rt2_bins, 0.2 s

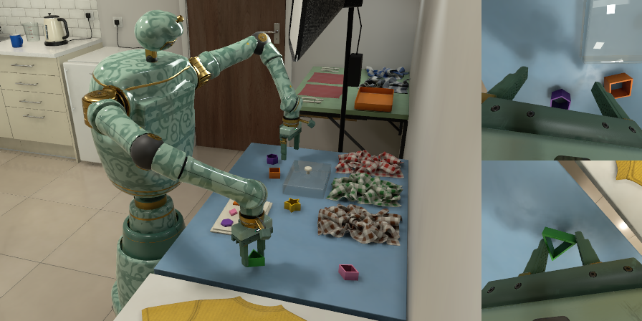R 603 -241 823, 1 1 -100, -38 -92 -1, 46. L 394 438 840, 0 0 -100, 0 -100 0, 110. Base. Camera 1144 -1174 1638, -47 77 -43, 86 52 -2

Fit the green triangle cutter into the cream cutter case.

0 120 139 142 128 128 139 155 128 128 128 128 128 128 0 128 128 128
